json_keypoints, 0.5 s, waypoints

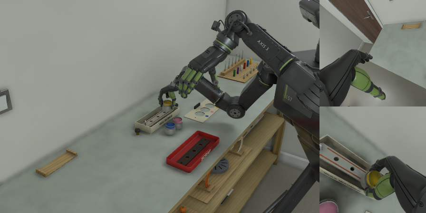R 407 -579 71, -1 -1 -100, 58 -81 0, 45, tips 15 15 124, 24 75 126, 6 76 125, -10 42 56, -22 42 51. L 534 43 450, 0 0 -100, -100 0 0, 96, tips 15 12 123, 21 -106 124, 4 -106 125, -13 -107 122, -28 -104 102. Base. Camera 965 909 885, -29 -84 -46, -95 33 0
{"right": {"points": [407.7, -577.6, 191.4, 387.7, -552.1, 71.4, 425.6, -605.0, 71.4], "thumb": [15.2, 15.4, 124.3], "index": [23.9, 75.2, 125.7], "middle": [5.7, 75.6, 125.3], "ring": [-9.8, 42.1, 56.1], "little": [-21.7, 41.6, 51.3]}, "left": {"points": [534.6, 43.2, 570.1, 476.4, 43.4, 450.2, 592.4, 43.5, 450.0], "thumb": [15.1, 12.0, 123.1], "index": [21.1, -105.7, 124.2], "middle": [4.0, -106.2, 125.3], "ring": [-12.5, -106.9, 121.5], "little": [-28.1, -104.4, 102.2]}, "base": [0.0, 0.0, 0.000]}

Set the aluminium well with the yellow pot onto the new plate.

{"right": {"points": [418.1, -590.9, 191.1, 403.0, -572.1, 70.8, 432.3, -613.1, 71.3], "thumb": [16.3, 33.5, 121.1], "index": [22.8, 65.7, 123.6], "middle": [6.3, 66.0, 122.4], "ring": [-9.9, 42.4, 55.8], "little": [-21.0, 40.7, 51.9]}, "left": {"points": [534.0, 43.8, 570.4, 475.8, 44.0, 450.5, 591.8, 44.0, 450.3]}}
